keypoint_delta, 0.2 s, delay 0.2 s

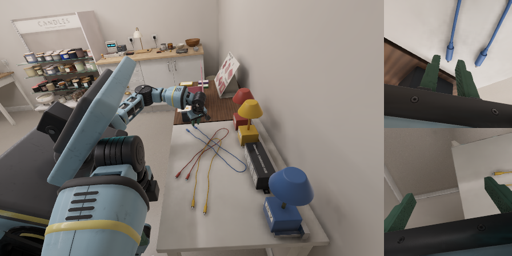R -153 431 248, 0 100 0, -1 0 100, 110. L -38 643 965, -17 93 31, -88 0 -48, 26. Base. Camera 1484, -5 57 82, 100 9 0

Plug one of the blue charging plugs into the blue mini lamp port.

R500500500 L503523504495501491490501498 B500500500
